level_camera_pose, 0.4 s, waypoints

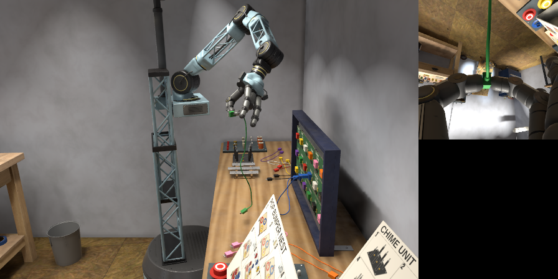R 81 268 1262, -56 76 -34, 51 -1 -86, 7, tips 0 -18 158, 30 97 176, 0 12 160, -30 95 176. Base. Camera 753, -1 28 96, 100 5 0
R520567565444576466551499414007t500500500i500500500m500500500r500500500 B500500500

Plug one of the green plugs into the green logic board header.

R516597579450577460558495419000t500510495m500485492
